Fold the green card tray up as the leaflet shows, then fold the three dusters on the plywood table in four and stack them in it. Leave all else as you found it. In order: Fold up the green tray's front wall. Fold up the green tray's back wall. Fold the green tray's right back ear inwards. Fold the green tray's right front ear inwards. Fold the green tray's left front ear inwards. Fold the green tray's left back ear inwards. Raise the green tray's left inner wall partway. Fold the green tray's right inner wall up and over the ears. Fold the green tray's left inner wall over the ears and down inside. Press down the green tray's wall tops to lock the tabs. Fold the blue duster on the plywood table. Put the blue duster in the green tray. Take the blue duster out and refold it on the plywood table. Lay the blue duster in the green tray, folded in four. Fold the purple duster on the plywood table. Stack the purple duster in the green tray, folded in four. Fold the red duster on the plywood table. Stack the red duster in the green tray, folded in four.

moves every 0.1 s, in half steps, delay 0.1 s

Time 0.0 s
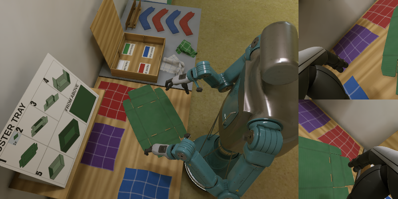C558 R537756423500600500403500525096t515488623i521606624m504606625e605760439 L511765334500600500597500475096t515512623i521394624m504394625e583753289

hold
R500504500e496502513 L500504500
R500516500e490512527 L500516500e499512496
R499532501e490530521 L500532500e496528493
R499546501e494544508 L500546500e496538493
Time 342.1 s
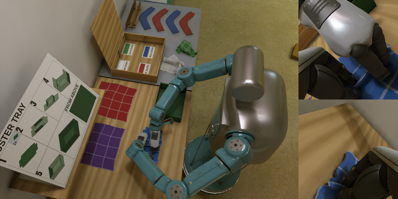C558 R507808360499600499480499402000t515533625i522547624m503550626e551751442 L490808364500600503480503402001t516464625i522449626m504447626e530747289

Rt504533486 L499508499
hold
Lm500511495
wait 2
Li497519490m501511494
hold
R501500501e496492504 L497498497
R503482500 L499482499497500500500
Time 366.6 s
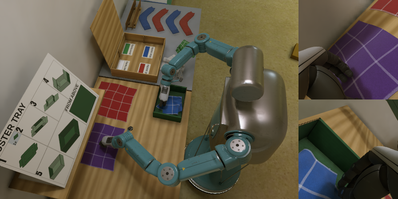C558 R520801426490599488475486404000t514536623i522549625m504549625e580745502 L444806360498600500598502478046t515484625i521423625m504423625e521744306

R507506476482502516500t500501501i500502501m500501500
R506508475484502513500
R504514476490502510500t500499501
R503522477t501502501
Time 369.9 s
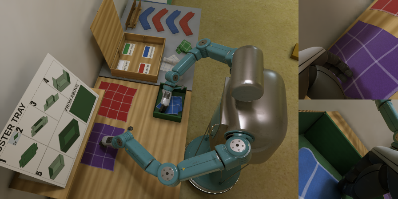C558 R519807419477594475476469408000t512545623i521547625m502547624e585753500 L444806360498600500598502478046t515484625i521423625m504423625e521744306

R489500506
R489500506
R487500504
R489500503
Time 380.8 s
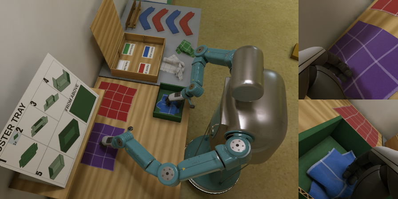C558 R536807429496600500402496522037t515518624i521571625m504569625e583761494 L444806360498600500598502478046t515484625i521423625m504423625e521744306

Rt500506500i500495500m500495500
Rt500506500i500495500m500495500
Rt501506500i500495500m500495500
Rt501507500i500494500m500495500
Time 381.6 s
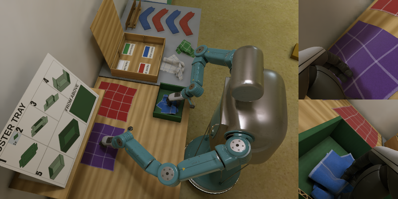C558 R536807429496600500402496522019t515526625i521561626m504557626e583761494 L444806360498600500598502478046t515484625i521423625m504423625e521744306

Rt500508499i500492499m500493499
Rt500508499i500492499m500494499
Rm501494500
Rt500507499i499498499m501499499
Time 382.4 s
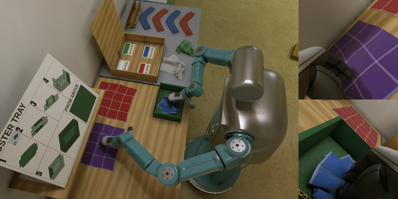C558 R536807429495600501402495522002t515535625i521552626m504551626e583761494 L444806360498600500598502478046t515484625i521423625m504423625e521744306

hold
R503506500
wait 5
R501484499 L504484496504500499500t500505500i500495500m500495500
R501462499e483482500 L507466493507500499500t500506500m500494500
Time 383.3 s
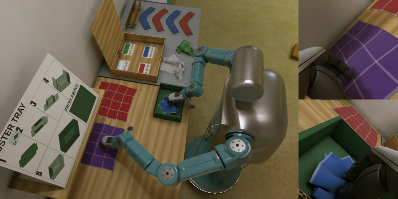C558 R536807429495600501402495522000t516535625i522551626m507550626e583761494 L444806360498600500598502478046t515484625i521423625m504423625e521744306

R496446499 L510460490510500499500i500495500
R494444500 L513464490511500497500
R493446499500498500500 L514468489513500496500
R493446499501498501500 L517472489516502496500
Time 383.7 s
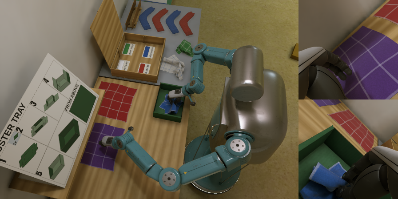C558 R535798429496600501402496522000t516536624i522551626m507550626e579757494 L446798358500600507598502478057t515489625i521417625m504417625e523742300

R490446499501498501500 L520476483518502496500
R489446500501498501500 L523478480520502494500
R487446499500496503500e479470499 L524480479521502493500
R487448499e479468499 L525480477521502493500
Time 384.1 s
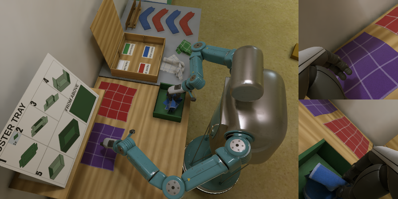C558 R533786429495600501402495520000t516536624i522551626m507550626e575753494 L450793355503598519597502477057t515489625i521417625m504417625e526741291

R486450497501498504500 L528480474520500494500
R486450494501498504500 L530482476523500494500
R484450490501498507500 L531484474523502494500
R483450486503498508500e470462487 L531484474521502493500
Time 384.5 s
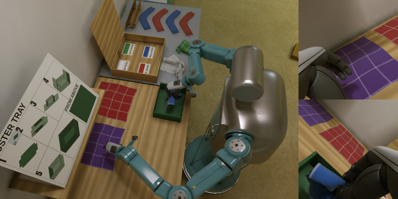C558 R530775428492600501402492518000t516536624i522551626m507550626e571747493 L456788351507594534597501477057t515489625i521417625m504417625e532740282

R482450479501498510500e465442487 L532484476520502494500
R479452473501498510500e462432487 L534486477520502494500
R479456470500498508500e463436480 L534490477521502493500
R477460469501498507500e467442476 L532488479523502494500
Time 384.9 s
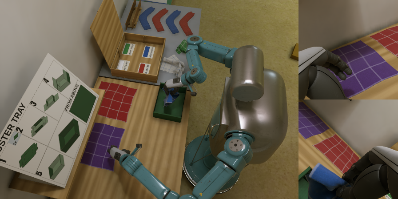C558 R526765424485599502402485516000t516536624i522551626m507550626e564736490 L463785346511587547597500476057t515489625i521417625m504417625e539739273

R479468468501498507500e472448475 L534488483523502494500
R480474466500498508500e476450473 L534488486521502493500
R480478466500496508500e480452475 L533492487521500493500
R479480465501498507500e479456468 L530490487523500494500
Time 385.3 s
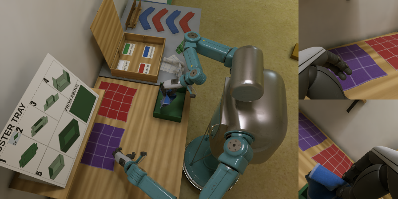C558 R522758418480598503403480515000t516536624i522551626m507550626e557725485 L469782343515579559597500475057t515489625i521417625m504417625e546738267

R479480462500498506500e480468463 L531490489523500494500
R479482459500498506500 L530492490524500493500
R479484456500498506500 L530492490524500493500
R479486453501498507500 L531494491524502493500
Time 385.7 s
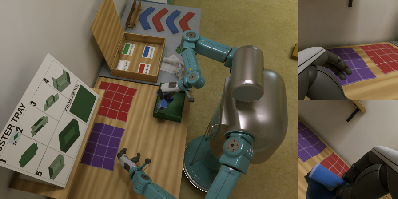C558 R517754410476597503404475513000t516536624i522551626m507550626e553718478 L476780341518568571597500475057t515489625i521417625m504417625e552737262

R477486452501498507500e482476453 L531494491523502494500
R476488451500498506500e484462453 L530494490523500494500
R477490449499498507500e486472449 L530494490524500493500
R477492446499498507500e486490446 L530494490524500493500
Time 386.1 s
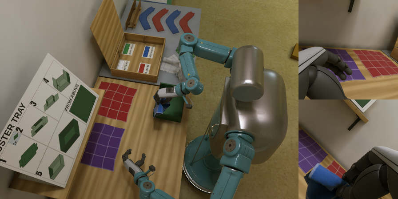C558 R511750399471596504405471512000t516536624i522551626m507550626e549713468 L483777339522553582597500475057t515489625i521417625m504417625e557737259

R477494443501498507500e486494443 L530494493525500494500e525510491
R479496445501498507500e489496446 L528496491523500494500e525516494
R487498465 L517500494514500497500
hold
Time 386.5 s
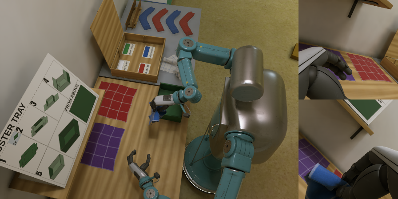C558 R506749387467594504406466511000t516536624i522551626m507550626e546711456 L490776338524537590597500475057t515489625i521417625m504417625e563738257

L501500501
hold
hold
hold
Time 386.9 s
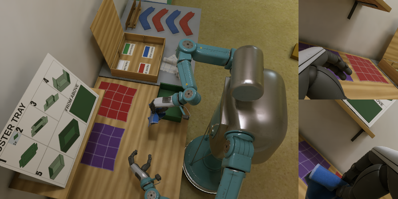C558 R506749386466594504407466510000t516536624i522551626m507550626e546711455 L490776337523535591597500475057t515489625i521417625m504417625e563739257

hold
hold
hold
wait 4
L516500513497506500500
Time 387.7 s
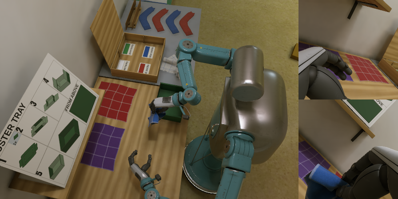C558 R506749386466594504407466510000t516536624i522551626m507550626e546711455 L490776337524535591597500475057t515489625i521417625m504417625e563739257

L531500525496510501500e506500497
R500500500 L540498531496512501500e508502497
L541500530496512501500e508502497
L540500528493512501500e508500497
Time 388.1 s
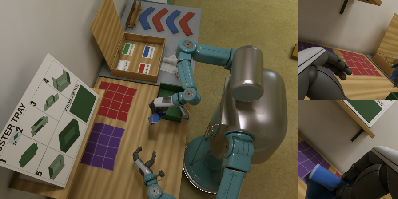C558 R506749386466594504407466510000t516536624i522551626m507550626e546712455 L497775342529537588595500468057t515489625i521417625m504417625e564739257

L538500530493512501500e504500499
L538498530494512503500e504502499
L537500528496512501500e504504499
L523498517e503504500
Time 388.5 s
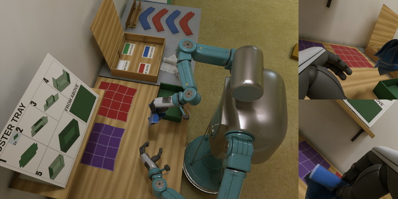C558 R506749386466594504407466510000t516536624i522551626m507550626e546712455 L506776348536542583592500460057t515489625i521417625m504417625e565739256

L508498506
hold
hold
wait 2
L493508513508496497500t500495500i500505500m500505500
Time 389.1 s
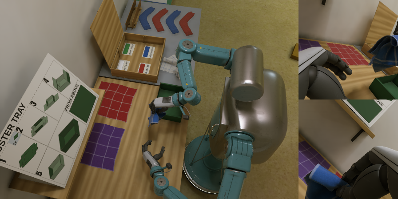C558 R506749386466594504407466510000t516536624i522551626m507550626e546712455 L508775350538542582591500458057t515489625i521417625m504417625e566739256

L489518525517494494500
L487522530521492493500t500496500i500501500m500501500
L487520530523492491500t501489499i500506500m500502500e511576531
L487520530523492491500t500498500i500502500m500501500e513576535
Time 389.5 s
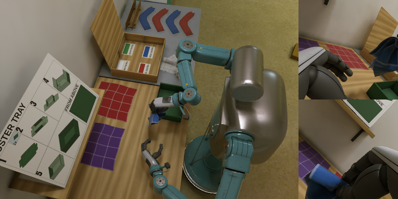C558 R506749386466594504407466510000t516536624i522551626m507550626e546712455 L506778354536532587592501462049t515485625i521421625m504421625e566748260

L489522528523492491500t500492499i500507500m500504500e511568537
L487520530523490491500t499504500i500499500m500501500e513566541
L489518528520492491500i500498500e516564544
L493512518511494494500m500499500
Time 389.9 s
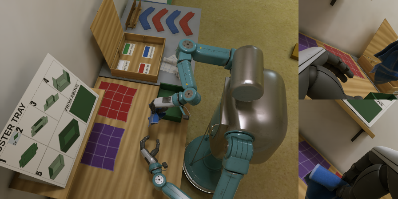C558 R506749386466594504407466510000t516536624i522551626m507550626e546711455 L503781360532515594595500467039t515479624i521426625m504423625e569764268

hold
hold
hold
hold
L499500516501506501500
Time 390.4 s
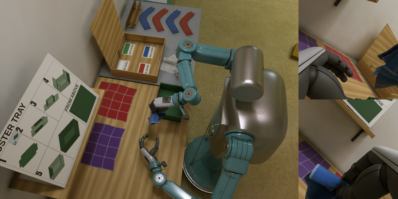C558 R506749386466594504407466510000t516536624i522551626m507550626e546711455 L502783363530509595595500470046t515484624i521422625m504423625e570769271

L496498530503510500500
L496494538501512499500
L497494537501512499500
L500494537503512500500
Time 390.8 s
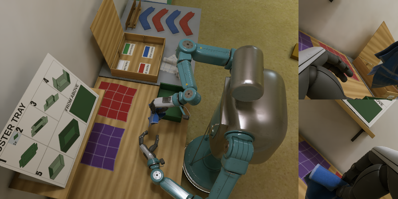C558 R506749386466594504407466510000t516536624i522551626m507550626e546711455 L502782368536508593593500464046t515484624i521422625m504423625e566770275

L500496537503510500500
L503496537501510499500
L504494535501510499500
L509494534501508499500
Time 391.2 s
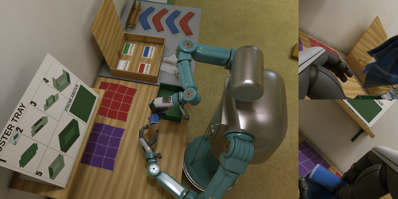C558 R506749386466594504407466510000t516536624i522551626m507550626e546711455 L502781376543506590590500457046t515484624i521422625m504423625e561773280

L509494534501506499500
L510494535501506499500
L509492534
L511492534500504500500
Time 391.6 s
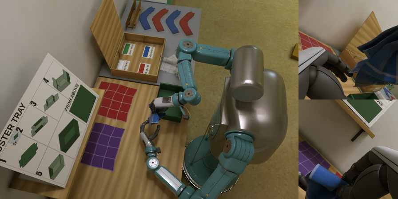C558 R506749386466594504407466510000t516536624i522551626m507550626e546711455 L504780382548505588588500452046t515484624i521422625m504423625e558774284

L513492530501506501500
L509496520
hold
hold
